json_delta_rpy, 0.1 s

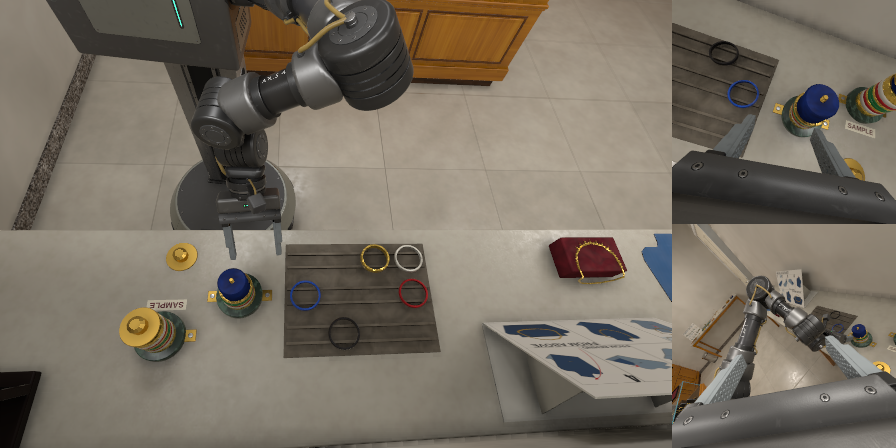R 329 61 515, 22 88 -42, 83 -39 -40, 110. L 529 264 105, 60 12 -79, 20 -98 0, 77. Base. Camera 790 378 765, -45 6 -89, -5 99 9

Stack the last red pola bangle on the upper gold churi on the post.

{"right": {"position": {"x": 0.0, "y": 0.4, "z": 0.0}}, "left": {"position": {"x": 2.8, "y": 23.3, "z": -2.4}, "rotation": {"roll": 0.0, "pitch": 0.0, "yaw": 1.6}}}
